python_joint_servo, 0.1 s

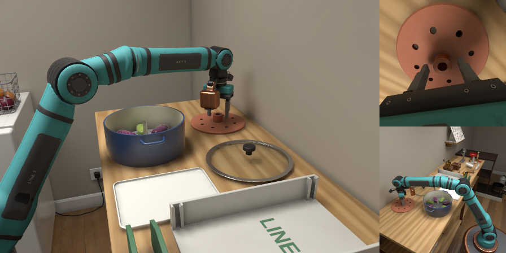R joints -4 28 68 0 84 149, 933 58 904, 0 0 -100, 58 -82 0, 64. Camera 192 -942 1381, 48 79 -39, 85 -53 -2
arm.servo_j([-0.067, 0.491, 1.180, 0.001, 1.469, 2.595])
arm.gripper.move(0.064)

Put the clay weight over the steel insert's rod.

arm.servo_j([-0.067, 0.491, 1.211, 0.001, 1.438, 2.595])
